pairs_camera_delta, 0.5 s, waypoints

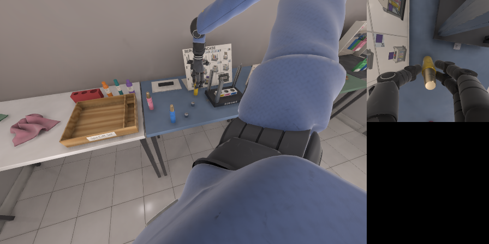R 98 -282 916, 1 69 73, 36 68 -64, 28, tips 0 -25 177, 15 25 179, -15 25 179. Base. Head -47 48. Camera 593, 0 -66 -75

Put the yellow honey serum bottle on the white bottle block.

position x=+0 y=-1 z=+0 rotation rx=+0.1 ry=+0.0 rz=+0.1 grip=-23 thumb thumb_x=+0 thumb_y=+24 thumb_z=-10 index index_x=+0 index_y=-19 index_z=-7 middle middle_x=+0 middle_y=-19 middle_z=-7 | base forward=+0 left=+1 turn_left=+0.0 | head pan=+0.2 tilt=+0.0
